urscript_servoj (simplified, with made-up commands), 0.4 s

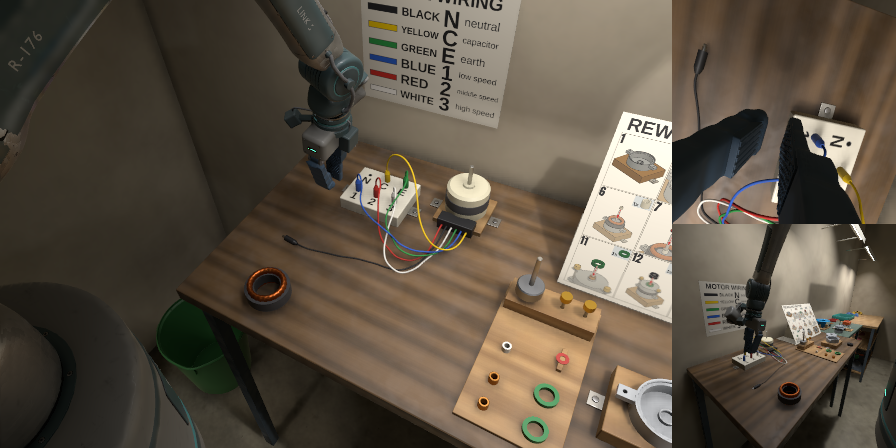R joints -8 59 91 21 26 72, 640 118 934, 8 16 -98, 99 12 10, 16. Torso joints 383. Camera 126 -402 1557, 48 50 -72, 65 -75 -8
servoj([-0.1310, 1.0310, 1.5836, 0.3580, 0.4477, 1.2533])
rq_move(210)
set_torso([0.383])

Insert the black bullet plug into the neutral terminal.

servoj([0.0126, 1.0420, 1.7046, 0.9901, 0.5901, 0.5518])
